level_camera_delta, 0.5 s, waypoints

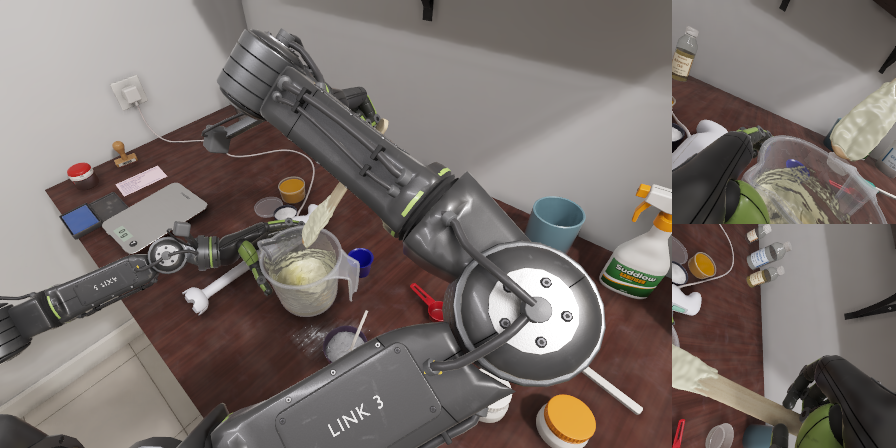R 13 323 457, 53 85 -3, 5 1 100, 7, tips 18 30 107, 18 61 108, 7 45 64, -10 43 56, -22 42 51. L -130 557 487, 84 38 -39, -46 13 -88, 96, tips 15 27 114, 21 -122 114, 4 -122 115, -12 -122 111, -29 -118 91. Camera 648, -6 69 72, 100 8 0

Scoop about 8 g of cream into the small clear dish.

R490520500498500489493t500506496i501492497m500500500r500499500l500500500 L502500498500499501500t501497502i500500500m500501500r500503502l500503502
